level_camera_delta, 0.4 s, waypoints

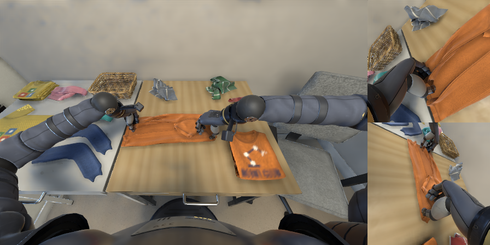R 93 451 290, 2 100 -2, -83 3 56, 30, tips 15 24 124, 21 70 125, 4 69 125, -13 70 122, -28 72 110. L -239 499 366, 0 98 -20, -1 -20 -98, 30, tips 15 -25 125, 21 -69 125, 4 -70 125, -13 -70 121, -28 -72 109. Base. Head 0 52. Camera 1327, 0 79 61, 100 0 0

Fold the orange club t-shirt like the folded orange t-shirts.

R520501507501461503501t500500500i500500500m500501500r500500500l500499500 L499495464500500500499t500500500i500500501m500501500r500499500l500500500 B500500500 E499500
